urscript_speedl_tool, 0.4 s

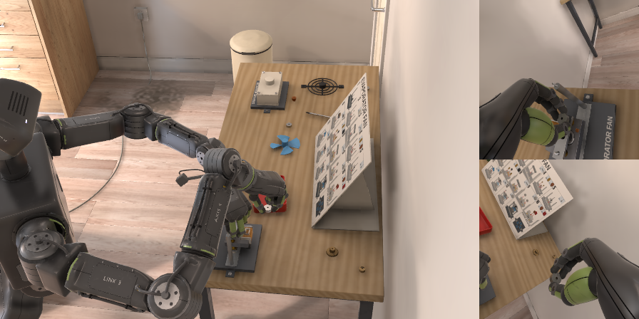R -6 1045 1033, 0 100 0, 90 0 43, 11, tips 14 35 125, 24 61 125, 6 61 125, -10 43 56, -22 42 51. L -105 1237 1136, 0 100 0, -51 0 86, 10, tips 17 -35 124, 23 -61 125, 5 -58 124, -10 -41 57, -21 -40 52. Base. Camera 2193, -4 65 76, 100 7 0

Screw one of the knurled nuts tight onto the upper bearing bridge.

speedl(in_tool([0.000, 0.000, 0.000, 0.00, 0.00, 0.00]), a=5) # right
rq_move(255) # right
set_thumb([0.000, 0.000, 0.000]) # right
set_index([0.000, 0.000, 0.000]) # right
set_middle([0.000, 0.000, 0.000]) # right
set_ring([0.000, 0.000, 0.000]) # right
set_little([0.000, 0.000, 0.000]) # right
speedl(in_tool([0.000, 0.000, 0.000, 0.00, 0.00, 0.00]), a=5) # left
rq_move(255) # left
set_thumb([-0.003, 0.019, 0.006]) # left
set_index([0.001, -0.009, 0.005]) # left
set_middle([0.000, -0.007, 0.005]) # left
set_ring([0.000, 0.000, 0.000]) # left
set_little([-0.001, -0.003, -0.002]) # left
set_base([0.000, 0.000, 0.000])
